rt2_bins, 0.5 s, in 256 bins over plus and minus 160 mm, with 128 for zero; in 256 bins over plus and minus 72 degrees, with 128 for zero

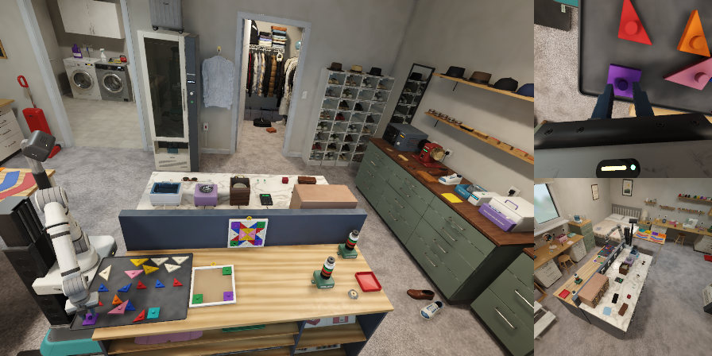R 246 -357 46, 0 0 -100, 96 29 0, 27. Base. Camera 801 -1061 1255, 20 83 -53, 98 -16 13

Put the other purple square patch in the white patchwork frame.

0 128 128 119 128 128 128 193 128 128 128
